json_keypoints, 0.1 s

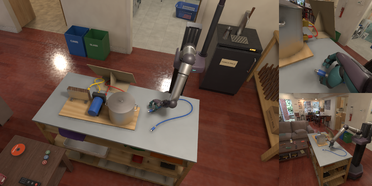R 564 -211 42, 18 -34 -92, -78 -62 8, 34, tips 15 22 124, 24 71 125, 6 71 125, -10 40 66, -22 39 60. Base. Camera 1538 -135 1325, -65 -13 -75, -24 97 4
{"arm": {"points": [542.3, -170.0, 152.7, 585.1, -193.8, 39.9, 543.1, -227.4, 43.9], "thumb": [14.9, 22.4, 124.1], "index": [23.7, 71.4, 125.1], "middle": [6.4, 71.2, 125.1], "ring": [-9.8, 40.1, 66.2], "little": [-21.5, 39.3, 59.5]}, "base": [0.0, 0.0, 0.000]}

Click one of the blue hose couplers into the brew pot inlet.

{"arm": {"points": [541.9, -173.7, 134.2, 584.4, -197.5, 21.2, 542.5, -230.8, 25.3], "thumb": [14.8, 22.6, 124.0], "middle": [6.0, 71.7, 124.7], "ring": [-9.9, 40.6, 65.6], "little": [-21.8, 39.6, 58.9]}}
